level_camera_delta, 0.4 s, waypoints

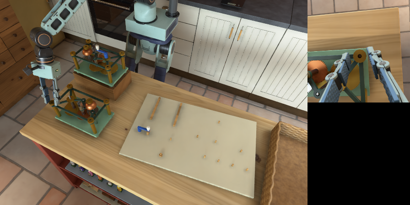R -455 739 618, -9 94 -33, -96 0 26, 38. Base. Camera 1703, 1 77 63, 100 -1 0

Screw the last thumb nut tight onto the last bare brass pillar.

R495499500500421499500 B500500500
